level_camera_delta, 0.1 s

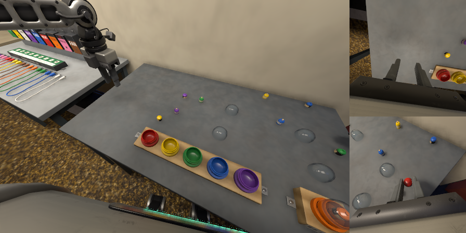R 643 349 210, -30 76 57, 88 0 47, 22. L -250 272 404, 0 100 0, 89 0 -46, 40. Base. Head 10 51. Camera 429, 0 77 63, 100 0 0

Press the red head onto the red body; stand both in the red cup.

R487500466500481500478 L500500500 B500500500 E499500
